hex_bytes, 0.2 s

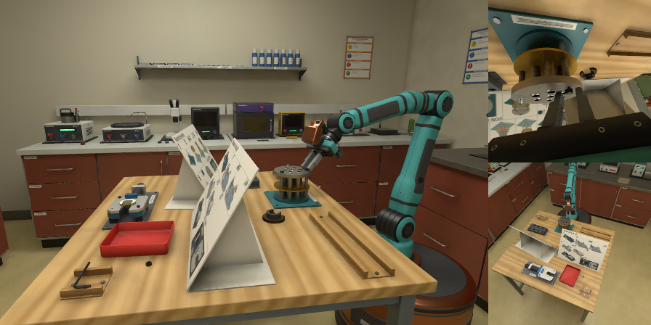R 240 273 1080, -63 68 -38, 52 0 -86, 22. Base. Camera 1262, 0 23 97, 100 0 0

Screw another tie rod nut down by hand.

7F381D8047B796F4E1CD0800800800
